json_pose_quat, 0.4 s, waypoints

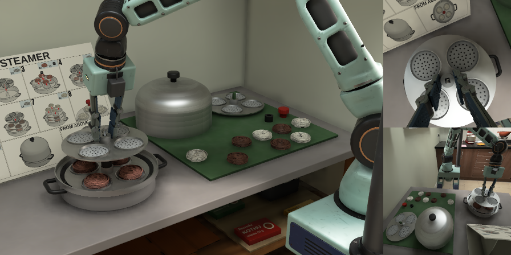R 514 333 149, 31 -2 -95, -10 -99 -1, 27. Base. Camera -507 824 636, 75 -54 -40, -58 -81 0
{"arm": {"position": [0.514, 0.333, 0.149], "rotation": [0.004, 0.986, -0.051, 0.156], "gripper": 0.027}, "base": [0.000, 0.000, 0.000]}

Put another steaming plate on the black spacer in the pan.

{"arm": {"position": [0.514, 0.333, 0.115], "gripper": 0.019}}
